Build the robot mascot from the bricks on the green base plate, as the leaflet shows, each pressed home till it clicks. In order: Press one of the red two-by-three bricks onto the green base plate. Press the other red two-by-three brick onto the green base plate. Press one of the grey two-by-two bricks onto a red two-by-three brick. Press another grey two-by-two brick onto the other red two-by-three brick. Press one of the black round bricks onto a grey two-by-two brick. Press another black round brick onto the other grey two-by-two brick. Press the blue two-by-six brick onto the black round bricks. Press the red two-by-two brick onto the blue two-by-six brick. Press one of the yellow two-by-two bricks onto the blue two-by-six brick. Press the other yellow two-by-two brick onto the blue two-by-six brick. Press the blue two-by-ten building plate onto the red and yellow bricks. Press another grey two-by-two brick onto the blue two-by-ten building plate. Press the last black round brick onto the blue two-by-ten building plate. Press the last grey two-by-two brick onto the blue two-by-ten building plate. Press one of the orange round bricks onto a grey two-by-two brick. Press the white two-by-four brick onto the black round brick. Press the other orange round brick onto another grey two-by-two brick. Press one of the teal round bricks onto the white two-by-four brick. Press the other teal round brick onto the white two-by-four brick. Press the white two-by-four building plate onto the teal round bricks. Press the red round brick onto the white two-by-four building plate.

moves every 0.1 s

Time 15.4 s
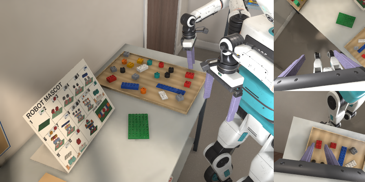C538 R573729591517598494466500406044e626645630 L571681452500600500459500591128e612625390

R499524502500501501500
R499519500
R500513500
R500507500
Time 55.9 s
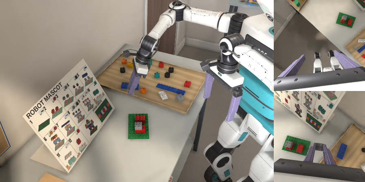C538 R489722526468595497488500599031e546650594 L571681452500600500459500591128e612625390

R516503453500505500500
R515506456500505500500
R513509462499505500500
R509513472499504500500
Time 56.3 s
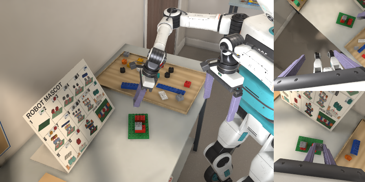C538 R495724509468595499495499600031e539652579 L571681452500600500459500591128e612625390

R505517485500503500500
R502517494500502500500
R500512498e499502496
R501507500
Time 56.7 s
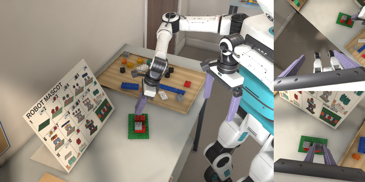C538 R497731503468595500500499600031e538654574 L571681452500600500459500591128e612625390

hold
hold
hold
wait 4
R499507500
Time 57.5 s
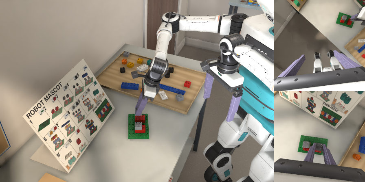C538 R497731503468595500500500600031e538654574 L571681452500600500459500591128e612625390

R499514500
R500514500
R500509500
R500504500
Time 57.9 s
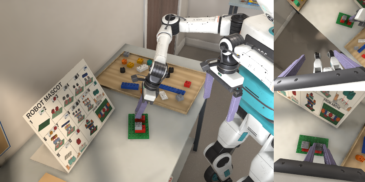C538 R497736503468595500500500600031e538657573 L571681452500600500459500591128e612625390

hold
hold
R500502500
R500504500
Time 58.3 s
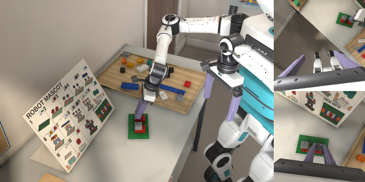C538 R497737503468595500500500600031e538657573 L571681452500600500459500591128e612625390

R500505500
R500506500
R500509500
R500511500
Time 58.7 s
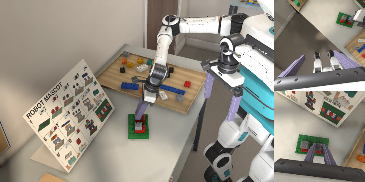C538 R497739503467595500500500600031e538658573 L572681452500600500459500591128e612625390

R500510500
R500510500
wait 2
R500505500
R500501500
R500500500
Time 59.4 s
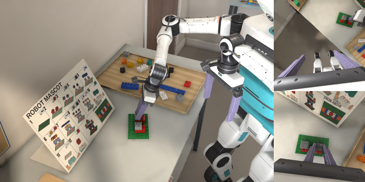C538 R497739503467595500500500600031e538658573 L571682452500600500459500591128e612625390

hold
hold
hold
R500500500500500500514
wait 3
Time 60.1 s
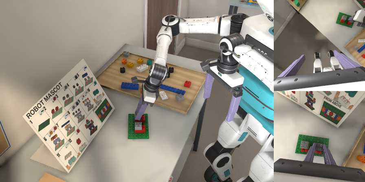C538 R497739503468595500500500600034e538658573 L571681452500600500459500591128e612625390

hold
hold
R500499500
R500495500
R500488501
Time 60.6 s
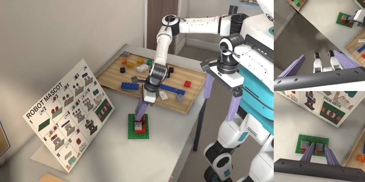C538 R497738503468595500500500600045e538657573 L571681452500600500459500591128e612625390

R499479505500499498500
R497474512500498497500
R494478528500497496500
R492486543501497495500
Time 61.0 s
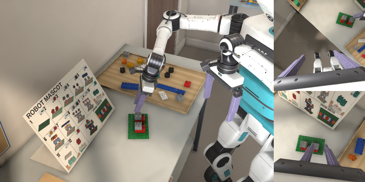C538 R496728509471596499497500600045e539653580 L571681452500600500459500591128e612625390

R490491549500497495500e515491536
R490494551500496496500
R490497552501496496500
R490499551501497496500
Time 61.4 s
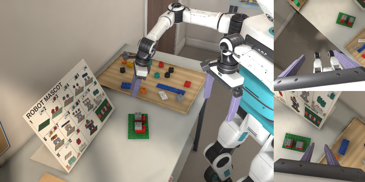C538 R491725532478597498491500600045e547651595 L571681452500600500459500591128e612625390

R490499551501497496500
R490499551501497496500
R489500552501497496500
R489501552501497496500
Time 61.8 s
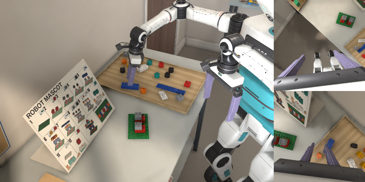C538 R487725554484599498486500599045e554651605 L571681452500600500459500591128e612625390

R490502551501497496500
R490502551501497496500
R490503552501497496500
R490504551501497496500
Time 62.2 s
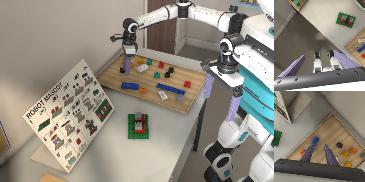C538 R482726577491600498482500598045e557651608 L571681452500600500459500591128e612625390

R490505550501497496500e496498497
R490507549501497496500
R490510543502496497500
R493513536502496497500
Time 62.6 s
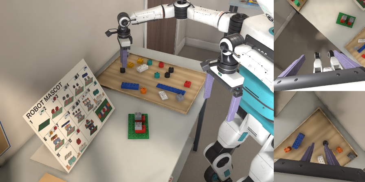C538 R478728596497600498478501597045e554652605 L571681452500600500459500591128e612625390

R495516524502498498500
R497519512501499498500
R498515504501499499500
R499510501
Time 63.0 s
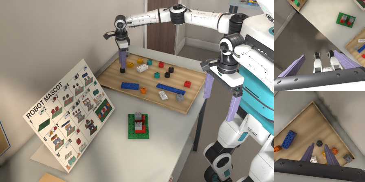C538 R476736605501600500474501597045e550655599 L571681452500600500459500591128e612625390

hold
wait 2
R500500500
hold
hold
